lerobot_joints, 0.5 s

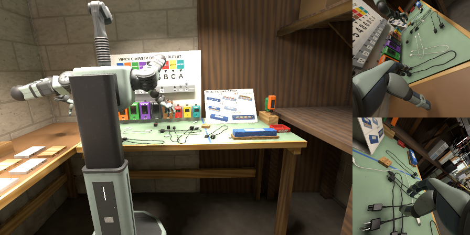R joints 116 10 31 106 77 -22 110, 403 -304 127, 9 -18 -98, -54 -84 10, 33, tips 13 17 104, 20 62 105, 5 62 105, -8 34 55. L joints 140 103 52 113 79 -24 -137, 333 380 174, 1 -1 -100, -43 90 -1, 81, tips 13 10 103, 18 -89 104, 3 -90 105, -11 -90 102. Torso joints 828. Base. Camera -905 -416 447, 97 6 -25, 4 -100 -5
{"right_j1.pos": 115.8, "right_j2.pos": 10.1, "right_j3.pos": 30.6, "right_j4.pos": 105.7, "right_j5.pos": 77.3, "right_j6.pos": -22.1, "right_j7.pos": 110.0, "right_grip.pos": 41, "right_thumb_x.pos": 12.7, "right_thumb_y.pos": 16.7, "right_thumb_z.pos": 104.4, "right_index_x.pos": 20.1, "right_index_y.pos": 62.1, "right_index_z.pos": 105.2, "right_middle_x.pos": 5.1, "right_middle_y.pos": 61.8, "right_middle_z.pos": 105.0, "right_ring_x.pos": -8.2, "right_ring_y.pos": 34.1, "right_ring_z.pos": 55.5, "left_j1.pos": 140.0, "left_j2.pos": 103.1, "left_j3.pos": 52.0, "left_j4.pos": 112.7, "left_j5.pos": 79.3, "left_j6.pos": -23.7, "left_j7.pos": -136.9, "left_grip.pos": 100, "left_thumb_x.pos": 12.6, "left_thumb_y.pos": 10.3, "left_thumb_z.pos": 103.3, "left_index_x.pos": 17.7, "left_index_y.pos": -89.0, "left_index_z.pos": 104.3, "left_middle_x.pos": 3.4, "left_middle_y.pos": -89.5, "left_middle_z.pos": 105.3, "left_ring_x.pos": -10.6, "left_ring_y.pos": -90.1, "left_ring_z.pos": 102.1, "t1.pos": 827.9, "forward.pos": 0.0, "left.pos": 0.0, "turn_left.pos": 0.0}

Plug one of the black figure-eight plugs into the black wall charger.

{"right_j1.pos": 111.5, "right_j2.pos": 7.7, "right_j3.pos": 25.5, "right_j4.pos": 95.3, "right_j5.pos": 69.9, "right_j6.pos": -38.0, "right_j7.pos": 111.3, "right_grip.pos": 41, "right_thumb_x.pos": 12.9, "right_thumb_y.pos": 16.3, "right_thumb_z.pos": 104.3, "right_index_x.pos": 20.0, "right_index_y.pos": 62.4, "right_index_z.pos": 105.2, "right_middle_x.pos": 5.0, "right_middle_y.pos": 61.9, "right_middle_z.pos": 104.9, "right_ring_x.pos": -8.2, "right_ring_y.pos": 34.2, "right_ring_z.pos": 55.5, "left_j1.pos": 140.0, "left_j2.pos": 103.2, "left_j3.pos": 52.1, "left_j4.pos": 112.8, "left_j5.pos": 79.4, "left_j6.pos": -23.7, "left_j7.pos": -136.8, "left_grip.pos": 100, "left_thumb_x.pos": 12.6, "left_thumb_y.pos": 10.3, "left_thumb_z.pos": 103.3, "left_index_x.pos": 17.7, "left_index_y.pos": -89.0, "left_index_z.pos": 104.3, "left_middle_x.pos": 3.4, "left_middle_y.pos": -89.5, "left_middle_z.pos": 105.3, "left_ring_x.pos": -10.6, "left_ring_y.pos": -90.1, "left_ring_z.pos": 102.1, "t1.pos": 827.6, "forward.pos": 0.1, "left.pos": 0.1, "turn_left.pos": 0.0}
